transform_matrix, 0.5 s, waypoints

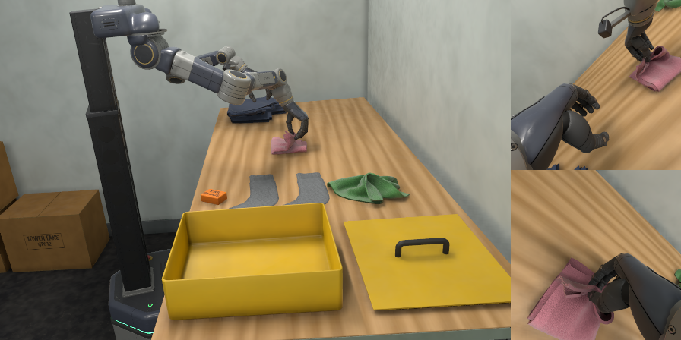R 585 -125 57, -23 7 -97, 93 -28 -24, 3, tips 16 40 123, 22 57 125, 4 58 124, -13 54 122, -28 55 110. L 523 129 159, 15 -8 -99, -86 49 -17, 45, tips 15 -17 124, 21 -77 126, 4 -77 125, -12 -78 122, -28 -79 109. Base. Camera 53 -1817 639, 19 91 -38, 97 -24 -8
right matrix: 0.290 0.928 -0.234 0.585 0.957 -0.282 0.070 -0.125 -0.001 -0.244 -0.970 0.057; gripper: 0.003; thumb: 0.016 0.040 0.123; index: 0.022 0.057 0.125; middle: 0.004 0.058 0.124; ring: -0.013 0.054 0.122; little: -0.028 0.055 0.110
left matrix: -0.495 -0.856 0.149 0.523 -0.869 0.489 -0.081 0.129 -0.003 -0.169 -0.986 0.159; gripper: 0.045; thumb: 0.015 -0.017 0.124; index: 0.021 -0.077 0.126; middle: 0.004 -0.077 0.125; ring: -0.012 -0.078 0.122; little: -0.028 -0.079 0.109
base: 0.000 0.000 0.000

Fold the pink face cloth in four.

right matrix: 0.289 0.920 -0.263 0.598 0.957 -0.279 0.076 -0.129 -0.003 -0.274 -0.962 0.037; gripper: 0.000; thumb: 0.017 0.054 0.117; index: 0.021 0.047 0.121; middle: 0.005 0.054 0.123; ring: -0.013 0.053 0.122
left matrix: -0.495 -0.856 0.148 0.523 -0.869 0.489 -0.082 0.129 -0.002 -0.169 -0.986 0.159; little: -0.028 -0.080 0.109
base: 0.000 0.000 0.001
